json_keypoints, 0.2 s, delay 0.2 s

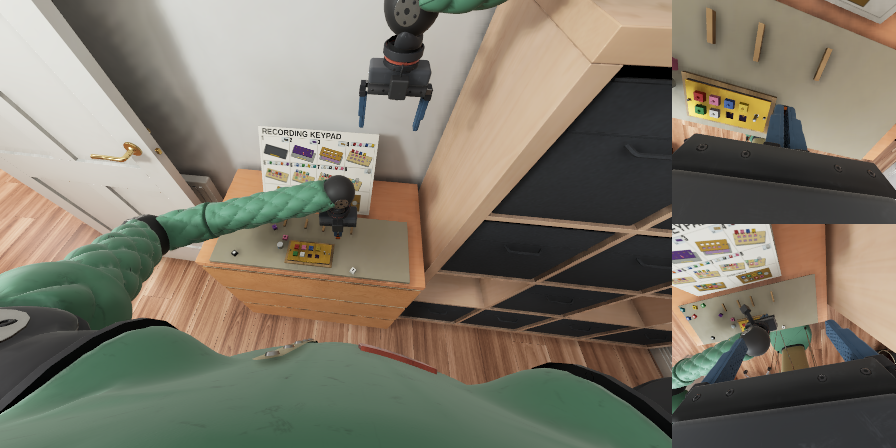R 637 -62 460, 0 0 -100, 0 -100 0, 110. L 559 42 93, 1 0 -100, 5 -100 0, 4. Camera 135 6 804, 54 5 -84, 10 -100 0
{"right": {"points": [637.7, -62.6, 580.3, 637.4, 2.5, 460.3, 637.4, -127.5, 460.2]}, "left": {"points": [558.2, 42.4, 213.0, 559.4, 30.6, 93.0, 558.3, 54.2, 93.0]}}

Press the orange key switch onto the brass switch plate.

{"right": {"points": [637.0, -60.8, 580.8, 636.8, 4.2, 460.8, 636.8, -125.8, 460.8]}, "left": {"points": [507.0, 123.1, 199.5, 507.3, 112.7, 79.5, 507.4, 132.7, 79.4]}}
